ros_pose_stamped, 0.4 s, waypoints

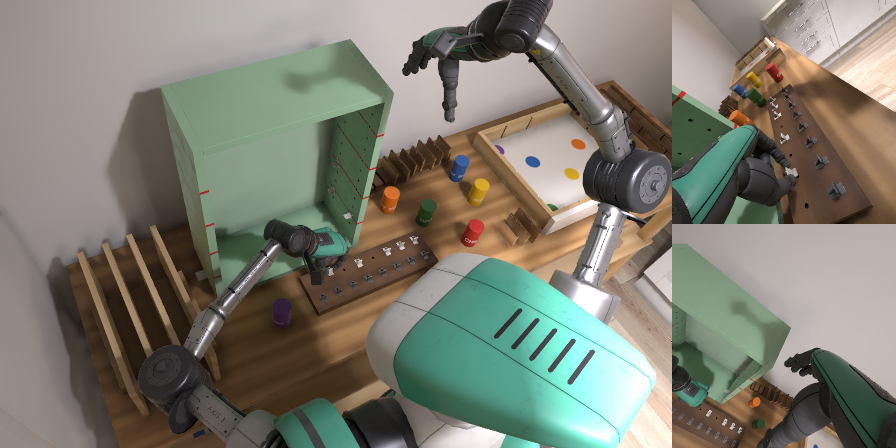R 467 -169 557, 0 0 -100, 100 0 0, 96, tips 15 -12 123, 21 106 124, 4 106 125, -13 107 122, -28 104 102. L 480 -48 58, -1 -5 -100, -5 100 -5, 1, tips 15 -36 124, 16 -60 125, 7 -44 69, -10 -41 61, -22 -40 55. Base. Camera -32 327 1126, 47 -34 -81, -46 -88 10
right_pose: {position: {x: 0.4674, y: -0.1693, z: 0.5574}, orientation: {x: -0.707, y: -0.707, z: 0.000, w: 0.001}}
right_gripper: {position: 0.0960}
right_thumb: {thumb_x: 0.0149, thumb_y: -0.0120, thumb_z: 0.1231}
right_index: {index_x: 0.0211, index_y: 0.1056, index_z: 0.1242}
right_middle: {middle_x: 0.0039, middle_y: 0.1063, middle_z: 0.1253}
right_ring: {ring_x: -0.0126, ring_y: 0.1067, ring_z: 0.1216}
right_little: {little_x: -0.0282, little_y: 0.1043, little_z: 0.1022}
left_pose: {position: {x: 0.4800, y: -0.0475, z: 0.0580}, orientation: {x: 0.023, y: -0.999, z: 0.025, w: 0.005}}
left_gripper: {position: 0.0011}
left_thumb: {thumb_x: 0.0151, thumb_y: -0.0355, thumb_z: 0.1238}
left_index: {index_x: 0.0156, index_y: -0.0596, index_z: 0.1253}
left_middle: {middle_x: 0.0066, middle_y: -0.0436, middle_z: 0.0689}
left_ring: {ring_x: -0.0097, ring_y: -0.0409, ring_z: 0.0611}
left_little: {little_x: -0.0216, little_y: -0.0403, little_z: 0.0553}
base: {forward: 0.0000, left: 0.0000, turn_left: 0.000}

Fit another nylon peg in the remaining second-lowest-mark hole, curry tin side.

right_pose: {position: {x: 0.4672, y: -0.1693, z: 0.5575}, orientation: {x: -0.708, y: -0.707, z: 0.000, w: 0.000}}
left_pose: {position: {x: 0.4623, y: -0.0524, z: 0.1161}, orientation: {x: 0.054, y: -0.995, z: 0.074, w: 0.038}}
left_gripper: {position: 0.0002}
left_thumb: {thumb_x: 0.0152, thumb_y: -0.0380, thumb_z: 0.1234}
left_index: {index_x: 0.0155, index_y: -0.0561, index_z: 0.1244}
left_middle: {middle_x: 0.0065, middle_y: -0.0435, middle_z: 0.0692}
left_ring: {ring_x: -0.0098, ring_y: -0.0406, ring_z: 0.0615}
left_little: {little_x: -0.0213, little_y: -0.0403, little_z: 0.0553}
base: {forward: 0.0001, left: 0.0000, turn_left: 0.000}
